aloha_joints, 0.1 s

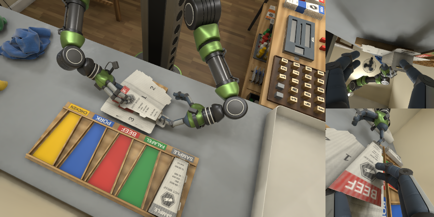R joints -34 38 29 49 -73 -49, 515 295 83, 4 96 -28, 63 19 75, 35, tips 0 -54 146, 12 -1 140, -12 -2 139. L joints 56 20 57 61 -93 151, 427 440 65, -1 -87 -49, 99 7 -15, 90, tips 0 55 145, 12 -52 147, -12 -52 147. Torso joints 692. Base. Camera 722 563 676, -40 -21 -89, -59 80 7
[0.973, 0.357, 0.998, 1.059, -1.625, 2.636, 0.72, 0.000, 0.055, 0.145, 0.012, -0.052, 0.147, -0.012, -0.052, 0.147, -0.586, 0.671, 0.510, 0.851, -1.280, -0.855, 0.28, 0.000, -0.054, 0.146, 0.012, -0.001, 0.140, -0.012, -0.002, 0.139, 0.692, 0.000, 0.000, 0.000]

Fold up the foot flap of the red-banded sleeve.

[0.965, 0.417, 0.915, 1.041, -1.582, 2.620, 0.70, 0.000, 0.053, 0.145, 0.012, -0.053, 0.147, -0.012, -0.053, 0.147, -0.591, 0.672, 0.498, 0.850, -1.264, -0.860, 0.37, 0.000, -0.064, 0.144, 0.012, 0.000, 0.140, -0.012, 0.003, 0.143, 0.691, 0.000, 0.000, 0.000]
